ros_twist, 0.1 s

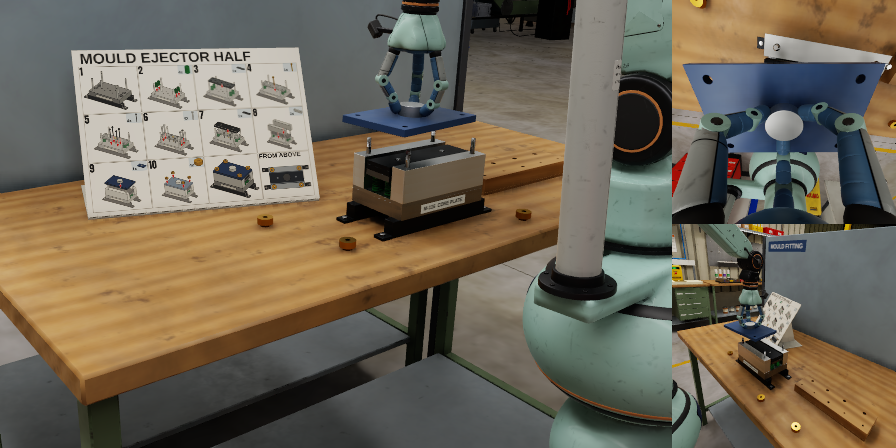R 377 61 1114, 0 2 -100, -37 -93 -2, 37, tips 0 -26 146, 23 13 146, -24 13 146. Base. Camera -540 974 1380, 72 -60 -35, -63 -78 4

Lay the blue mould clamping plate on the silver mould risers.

twist: {linear: {x: -0.011, y: -0.128, z: -0.023}, angular: {x: -0.02, y: 0.02, z: -0.35}}
gripper: {position: 0.022}
thumb: {thumb_x: 0.000, thumb_y: 0.000, thumb_z: 0.000}
index: {index_x: 0.000, index_y: 0.000, index_z: 0.000}
middle: {middle_x: 0.000, middle_y: 0.000, middle_z: 0.000}
cmd_vel: {linear: {x: 0.000, y: 0.000}, angular: {z: 0.00}}
